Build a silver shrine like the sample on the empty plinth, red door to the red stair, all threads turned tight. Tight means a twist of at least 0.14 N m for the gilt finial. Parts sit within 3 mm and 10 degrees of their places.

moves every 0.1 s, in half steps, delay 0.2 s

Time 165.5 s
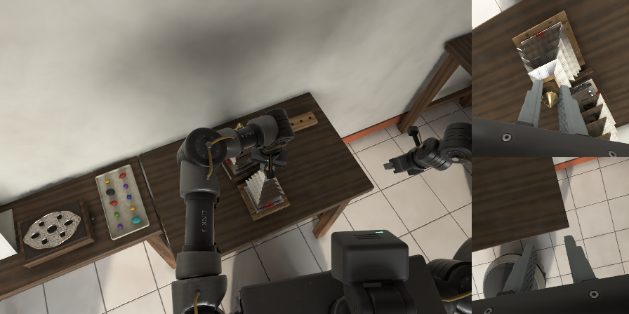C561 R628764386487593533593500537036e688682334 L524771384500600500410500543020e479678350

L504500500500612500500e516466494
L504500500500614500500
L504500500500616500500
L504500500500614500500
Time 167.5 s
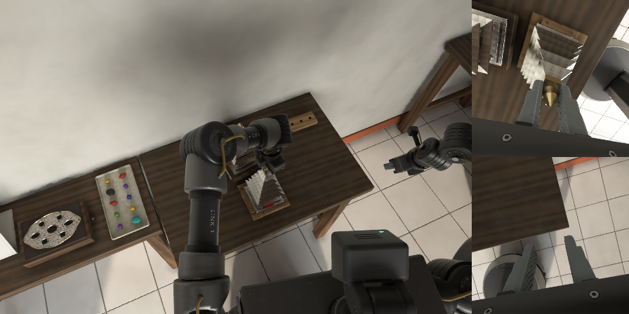C561 R628764386487593533593500537036e689682334 L525772385500600500536500407020e484669349

L502500498500612500500e496502500
L502500498498612500500e500502500
L502500498498610500500
L502500498498604500500
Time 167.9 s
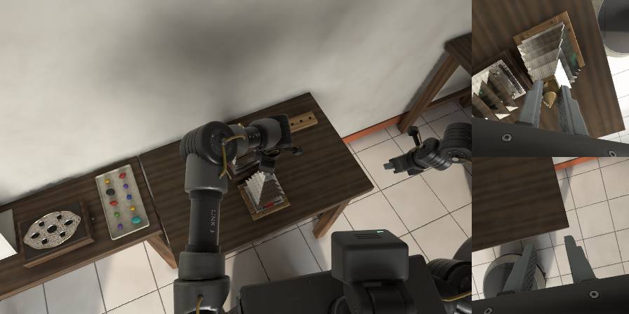C561 R628764386487593533593500537036e689683334 L525772384500600500459500409020e484669349

L502500500500592500500
L502500500500558500500
hold
hold
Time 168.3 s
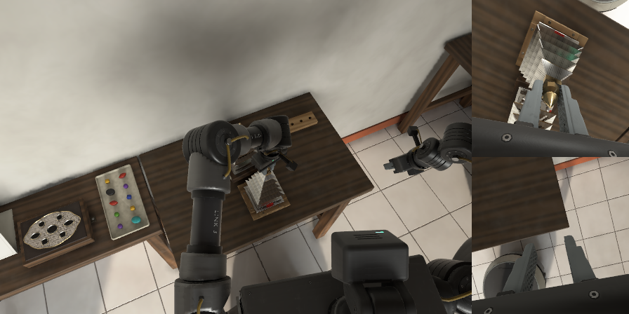C561 R628764386487593533593500537036e688682334 L525772384500600500414500449020e487666348

hold
L502500500500498500510
L502500500500498500509
hold
hold
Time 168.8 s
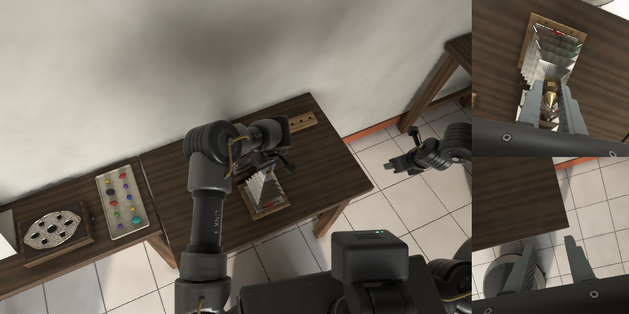C561 R628764386487593533593500537036e689682334 L525772384500600500413500450025e487666348

L500500500500480500500
L498500500500448500500
L498498500500418500500
L498498500500398500500
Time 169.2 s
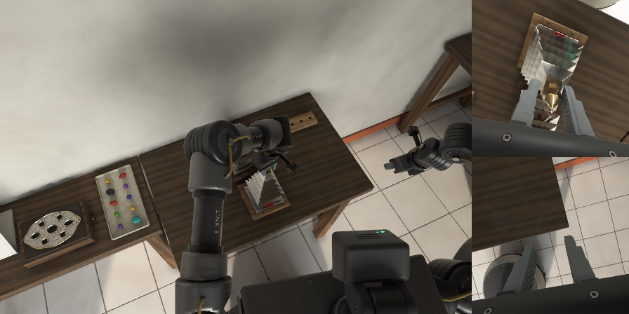C561 R628764386487593533593500537036e689682334 L525772384500600500422500437029e486667348

L500500500500390500500
L498500500500386500500
L500500500500388500500
L500500498500388500500
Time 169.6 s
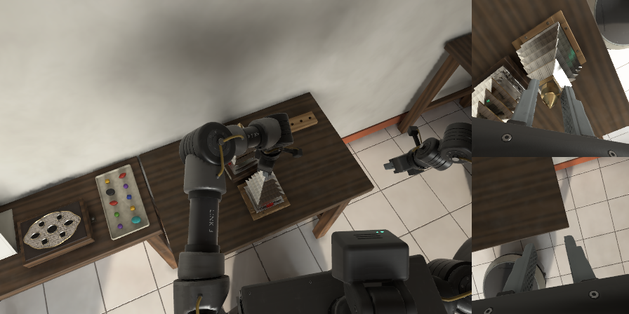C561 R628764386487593533593500537036e689682334 L525771384500600500484500401029e482672350

L498500498500388500500
L498498500500386500500
L500500500500388500500
L500500500500388502500e496516502
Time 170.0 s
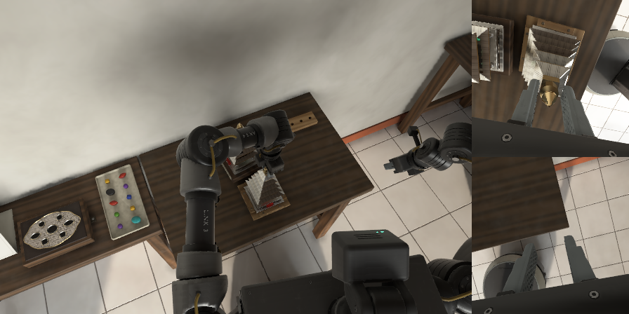C561 R628764386487593533593500537036e689682334 L525771384501600500550500413029e479677350

L500500498500388500500e498504500
L500498500500386500500e502498500
L500500500500386500500e500500500
L500500500500386500500e502498500
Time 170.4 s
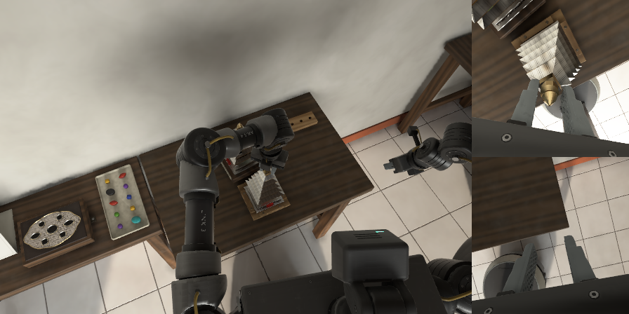C561 R628764386487593533593500537036e688683334 L525771384500600500599500483029e478680351

L500500500500388500500
L500498500500388500500e502498500
L500500498500386500500e504496500
L500500498500388502500e506496500
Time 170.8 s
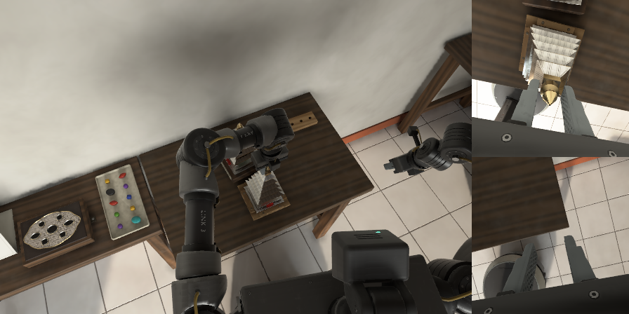C561 R628764386487593533593500537036e689682334 L525771384500600500581499558029e478681351

L500500498500388500500e502502500
L500500500500386500500e500502500
L498500500500386500500e502498500
L498500500500388500500e502498500
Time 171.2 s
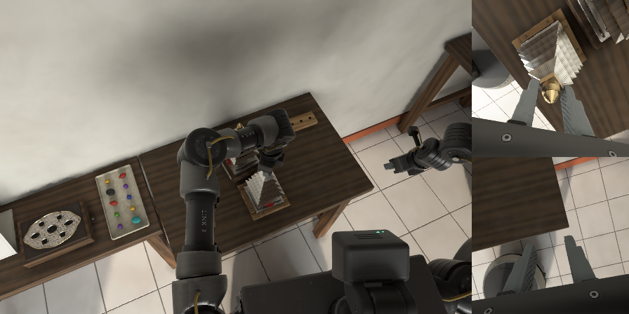C561 R628764386487593533593500537036e688682334 L525771384500600500526500597029e479680351

L498500500500386500500e504498500
L500500500500386500500e498504500
L500498500500386500500e500500500
L500500500500386500500e496502500
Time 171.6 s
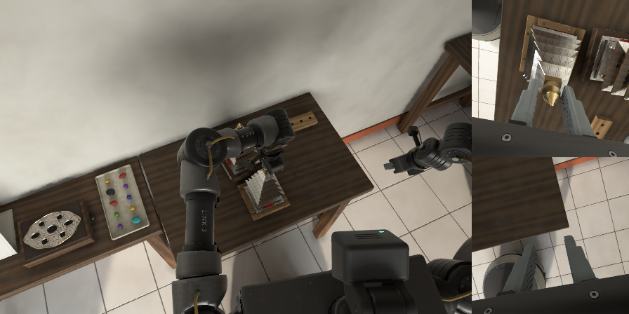C561 R628764386487593533593500537036e689682334 L525771384499600500450500587029e479680351

L498498500500392500500e500498500
L500500500500400500500
L500500500500426500500
L500502498500462500500
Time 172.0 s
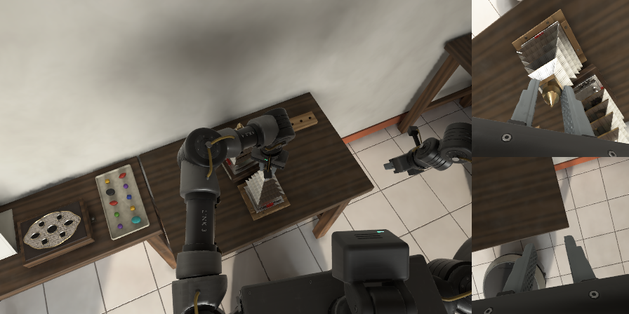C561 R628764386487593533593500537036e689682334 L525771384500600500402500520029e479681351

hold
hold
hold
L500498500500500500471
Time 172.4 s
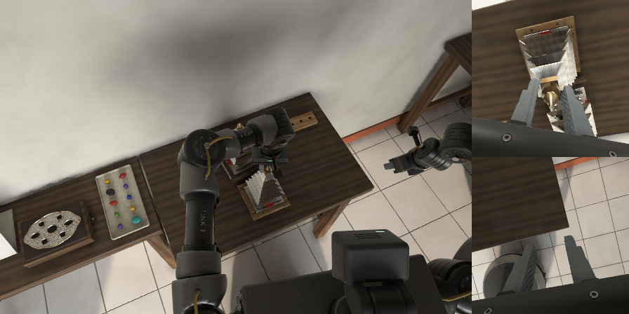C561 R628764386487593533593500537036e689682334 L525771384500600500400500504029e478682351

hold
hold
hold
hold
hold
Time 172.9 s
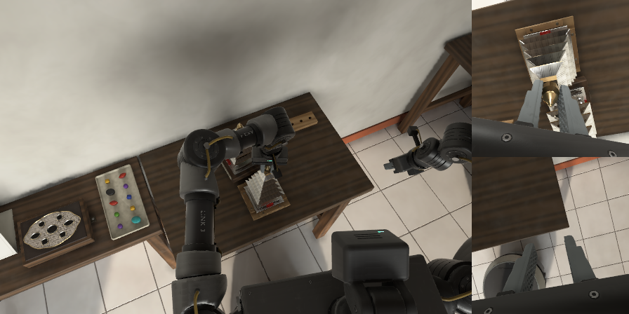C561 R628764386487593533593500537036e688682334 L524771384499600500400499503020e478682351

L502500500500520500500e500486498
L502500500500556500500
L502500500500588500500
L502500500500608498500
L502500500500616500500e510470496
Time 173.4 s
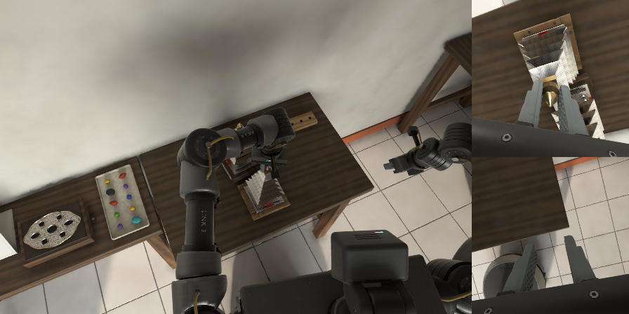C561 R628764386487593533593500537036e688683334 L524771384499600500402499520020e479680351

L502500500500620500500
L502500500500620500500
L502500500500620500500e516468494
L502500498500620500500
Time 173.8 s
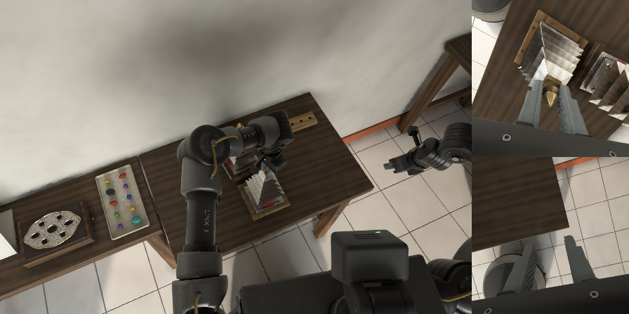C561 R628764386487593533593500537036e688682334 L524771384500600500443500582020e481675350

L502500498500620500500e512480496
L502500498500620500500
L502500498500620500500e502494498
L502500498500620500500e498502500
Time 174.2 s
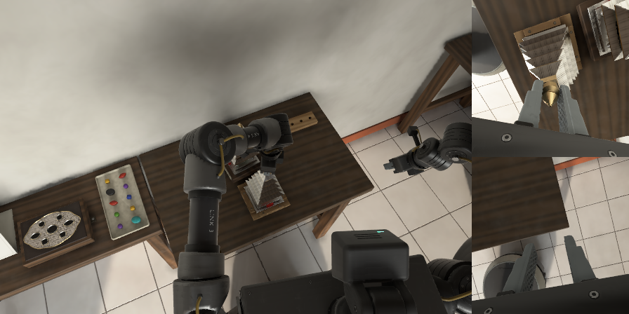C561 R628764386487593533593500537036e688682334 L524771385500600500533500595020e484669349

L502500498500620500500e496508502
L502500498500620500500e498500500
L502500498500618500500e502500500
L502500498500618500500e500500500
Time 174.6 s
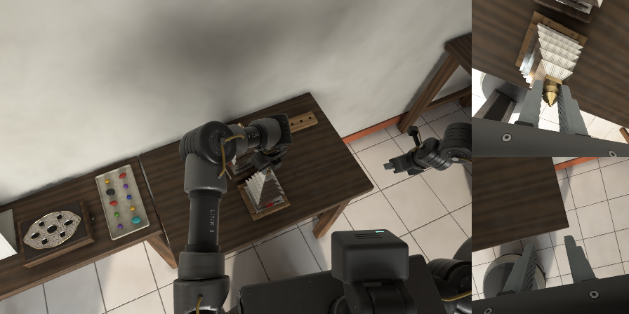C561 R628764386487593533593500537036e689682334 L524771385500600501592500540020e484669349

L502500498500620500500e500500500
L502500498500620500500e500500500
L502500498500620500500e500500500
L500500498500620500500e498500500
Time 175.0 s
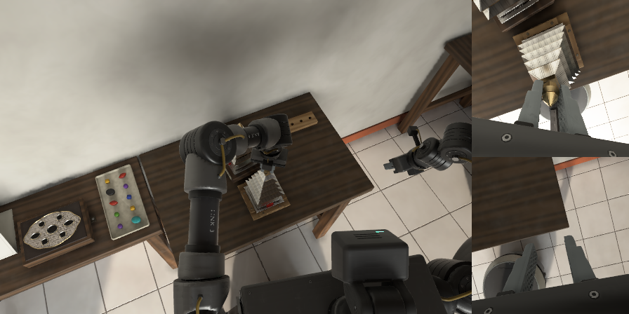C561 R628764386487593533593500537036e689683334 L525771385500600501591500459020e484669349

L500500498500618500500e500504502
L500500498500620500500e500500500
L500502498500620500500e504500500
L500502498500610502500e502504500
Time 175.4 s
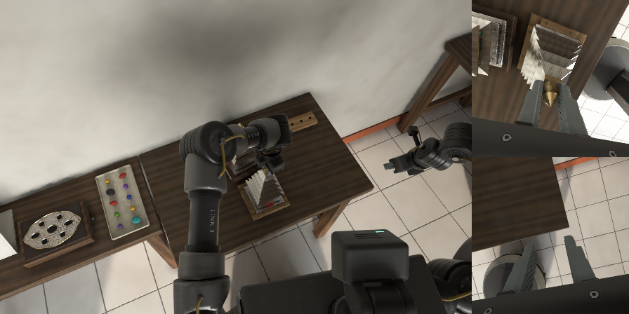C561 R628764386487593533593500537036e689682334 L525771385501600500532500405020e484669349

L500500498500592502500
L500500498500568500500
L500500498500546500500e500504502
L500500498500532500500
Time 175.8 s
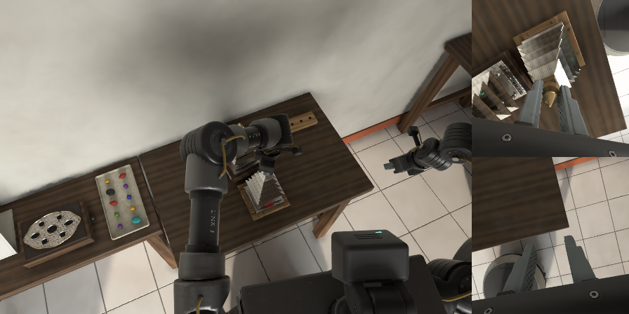C561 R628764386487593533593500537036e689683334 L525771384500600500463500407020e485668349

L500500500498526500500
L500500500498524500500
L500500500500524500500
L500500500500526500500
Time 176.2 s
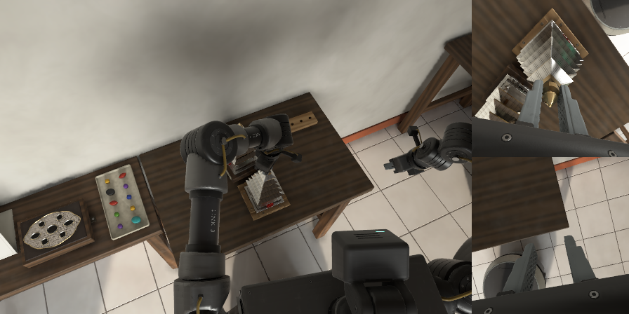C561 R628764386487593533593500537036e689682334 L525771384500600500445500416020e484669349

L500500500500528500500
L500500500500532500500
L500500500500532500500
L500500500500534500500
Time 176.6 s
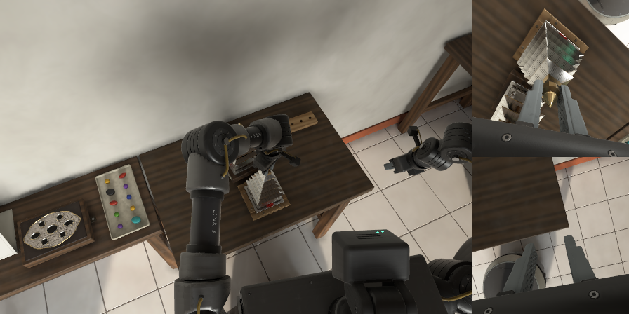C561 R628764386487593533593500537036e689682334 L525771384500600500430500429020e485667348

L500500500500534500500
L500500500500526500500
L500500500500514500500
hold
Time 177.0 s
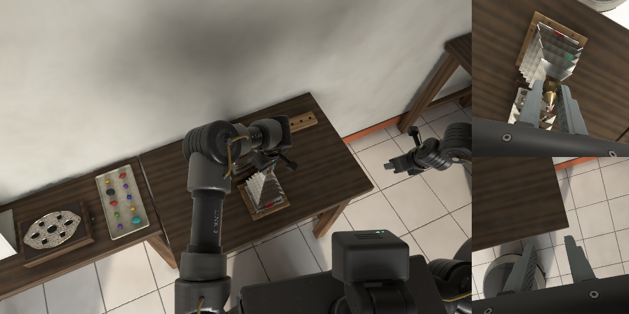C561 R628764386487593533593500537036e688682334 L525771384500600500417500444020e486666348

hold
L500500500500502500516
hold
hold
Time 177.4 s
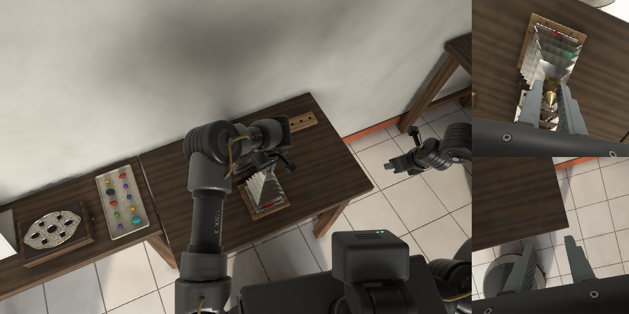C561 R628764386487593533593500537036e688682334 L525771384500600500414500449020e487666348

hold
L498500500
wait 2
L500500500
hold
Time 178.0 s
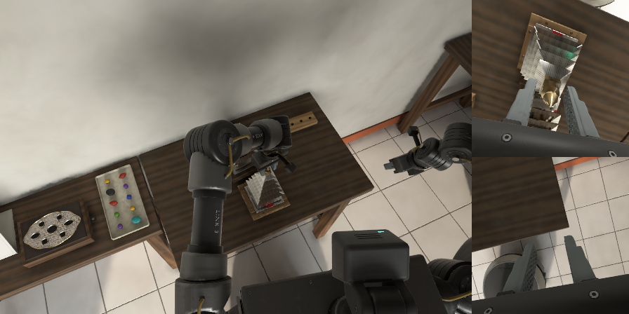C561 R628764386487593533593500537036e689682334 L525772384500600500414500449036e487666348

hold
L500490500500500500534
L500476500
L500458500
L498446498500498500500
L492440496502492498500
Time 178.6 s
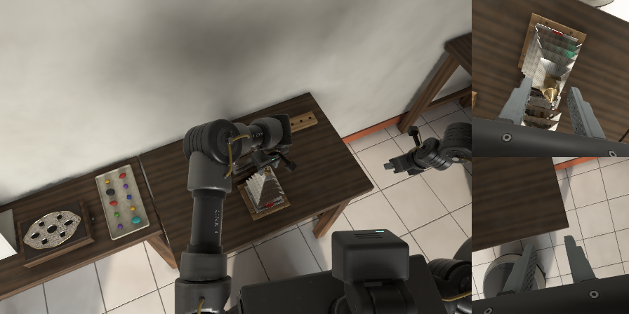C561 R628764386487593533593500537036e689682334 L525767384500600500414500449060e486663347

L482444496502484496500
L464460495504470492500
L448480493506454488500
L434490491508444484500
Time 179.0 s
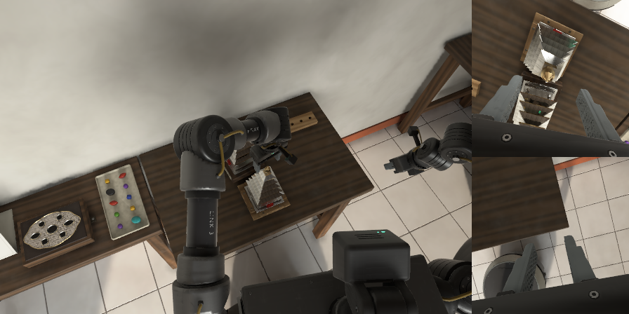C561 R628764386486593533593501537036e689682334 L522757384502600502420503440070e479655344

L430492489508438484500
L428492489508436484500
L428490489508436484500
L428490489508438484500
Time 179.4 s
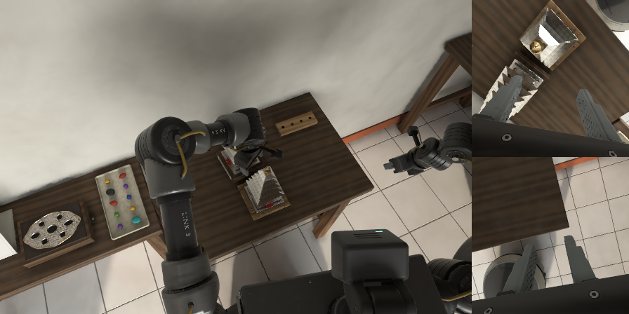C561 R628764386487593533593500537036e689682334 L508755382511599510452514413070e458656341

L430490489508438484500
L432492491508440484500
L438492491508446486500
L450494493506456490500
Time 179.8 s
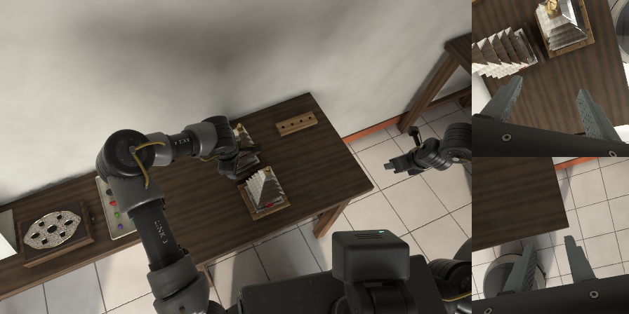C561 R628764386486593533593500537036e689682334 L494753380515596522495523403070e439657333

L460494493506466492500
L472496495504476494500
L480496498502482496500
L490498500
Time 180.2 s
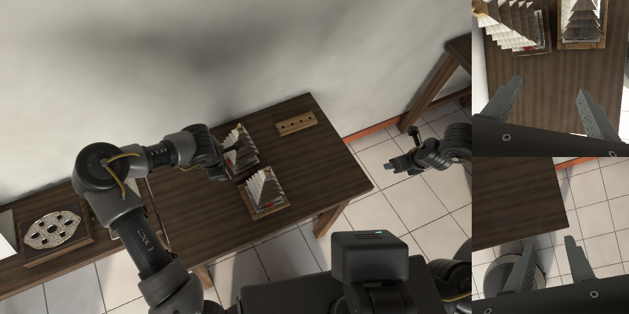C561 R628764386487593533593500537036e689682334 L486752378514595529519526405070e431659328

hold
hold
hold
hold
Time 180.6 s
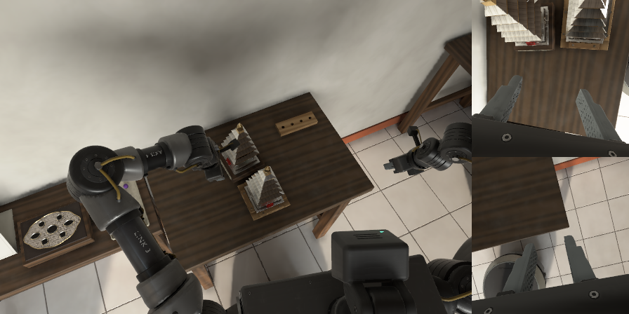C561 R628764386487593533593500537036e689682334 L484752378514594531525527407070e428659327

hold
hold
hold
hold
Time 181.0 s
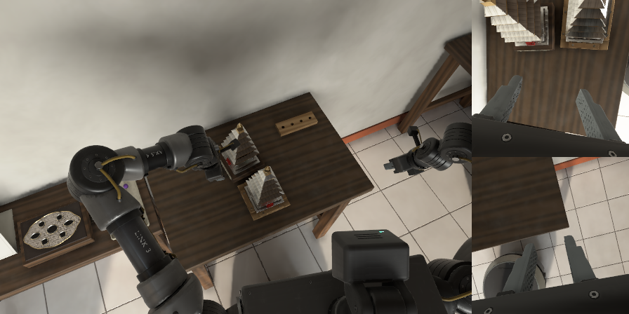C561 R628764386487593533593500537036e689682334 L484752378514594530525527407070e429659327

hold
hold
hold
hold
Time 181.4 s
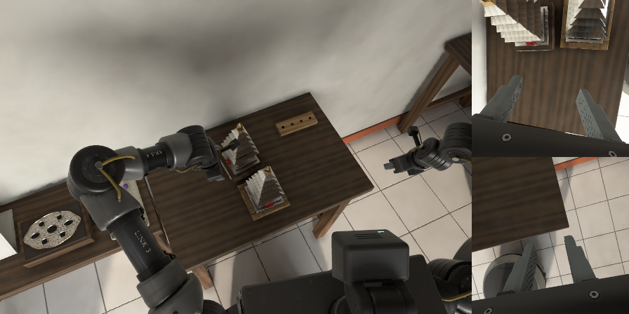C561 R628764386487593533593500537036e689682334 L484752378514594530525526407070e429659327

done
